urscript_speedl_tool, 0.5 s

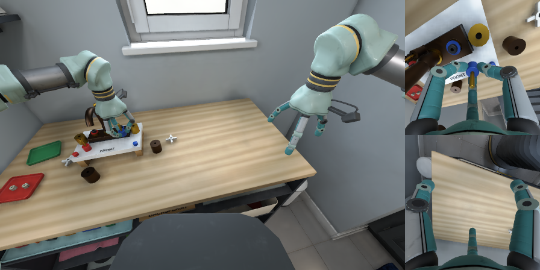R 277 308 334, 0 100 0, -100 0 -1, 142, tips 0 -82 147, 71 41 147, -71 41 147. L -320 390 433, -3 100 -1, 94 3 35, 19, tips 0 18 145, 15 -9 145, -15 -8 146. Base. Camera 510, 0 69 72, 100 0 0

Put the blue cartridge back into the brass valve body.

speedl(in_tool([-0.001, 0.000, 0.000, 0.00, 0.00, 0.00]), a=5) # right
rq_move(0) # right
set_thumb([0.000, 0.000, 0.000]) # right
set_index([0.000, 0.000, 0.000]) # right
set_middle([0.000, 0.000, 0.000]) # right
speedl(in_tool([0.069, -0.014, 0.000, 0.00, 0.00, -0.03]), a=5) # left
rq_move(247) # left
set_thumb([0.000, 0.000, 0.000]) # left
set_index([0.000, 0.000, 0.000]) # left
set_middle([0.000, 0.000, 0.000]) # left
set_base([0.000, 0.000, 0.000])
